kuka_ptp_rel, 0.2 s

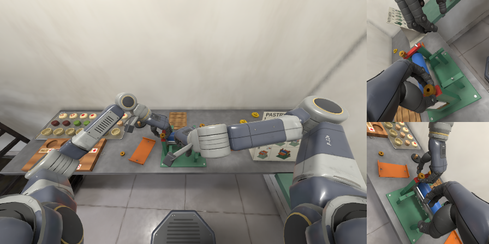R joints 25 90 -87 127 55 -82 73, 360 0 1091, 3 -2 -100, 86 50 1, 38, tips 15 20 124, 24 72 125, 6 73 125, -10 40 66, -21 39 60. L joints 43 62 -71 89 89 -82 -51, 468 105 1028, 2 0 -100, 0 100 0, 19, tips 14 -29 124, 23 -62 125, 5 -63 126, -10 -43 56, -22 -42 51. Torso joints 669. Base. Head 0 48. Camera 113 1 1528, 67 0 -75, 0 -100 0

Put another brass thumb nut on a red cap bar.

R: GRIP(37.9)
L: PTP_REL {A1 0.18, A2 -0.75, A3 -0.41, A4 -0.24, A5 -0.56, A6 0.35, A7 -0.62}
L: GRIP(3.1)
